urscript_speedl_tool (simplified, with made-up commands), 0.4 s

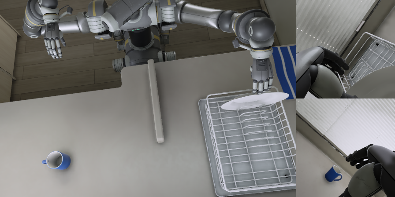R -453 843 549, 5 88 -46, 9 -47 -88, 81, tips 13 -10 103, 18 89 104, 3 90 105, -11 90 102, -24 88 86. L 314 809 341, 17 98 -12, 5 11 99, 52, tips 13 -5 105, 18 -69 105, 3 -68 106, -10 -66 103, -24 -70 92. Camera 1146, -9 94 34, 100 9 0

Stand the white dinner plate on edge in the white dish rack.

right: speedl(in_tool([0.000, 0.000, 0.000, 0.00, 0.00, 0.00]), a=5)
right: rq_move(0)
right: set_thumb([0.000, 0.000, 0.000])
right: set_index([0.000, 0.000, 0.000])
right: set_middle([0.000, 0.000, 0.000])
right: set_ring([0.000, 0.000, 0.000])
right: set_little([0.000, 0.000, 0.000])
left: speedl(in_tool([0.072, 0.111, -0.050, 0.38, -0.01, 0.00]), a=5)
left: rq_move(49)
left: set_thumb([0.000, 0.002, 0.001])
left: set_index([0.000, -0.010, 0.001])
left: set_middle([-0.002, -0.008, 0.002])
left: set_ring([0.000, -0.012, 0.000])
left: set_little([0.000, -0.003, 0.000])
